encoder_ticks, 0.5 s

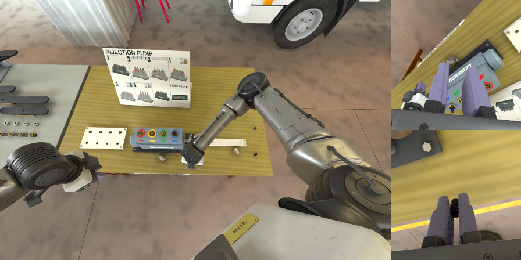R joints 66 29 -117 117 51 -69 -36, 315 -94 66, 0 0 -100, -68 -73 0, 11. L joints 103 49 -112 124 90 -76 -17, 424 204 319, 0 0 -100, 100 -2 0, 20. Torso joints 447. Base. Camera 207 -33 791, 31 -21 -93, -57 -82 0
2801,2377,720,3380,2633,1267,1633,11,3218,2605,779,3460,3074,1188,1850,20,447,0,0,2048

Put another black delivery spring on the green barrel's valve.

2936,2376,799,3408,2817,1211,1576,0,3218,2605,779,3460,3075,1188,1850,20,447,0,0,2048
